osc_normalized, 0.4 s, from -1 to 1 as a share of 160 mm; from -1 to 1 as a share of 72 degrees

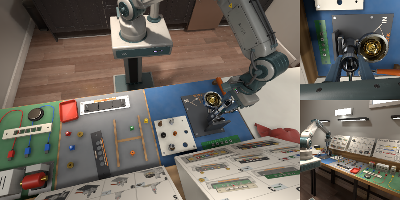R 607 326 195, 0 1 -100, -99 -10 0, 33. Base. Camera 826 -71 707, -48 14 -87, 18 98 6

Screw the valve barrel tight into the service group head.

[0.000, -0.001, -0.001, -0.004, 0.005, -0.641, 0.58, 0.000, 0.000, 0.000]
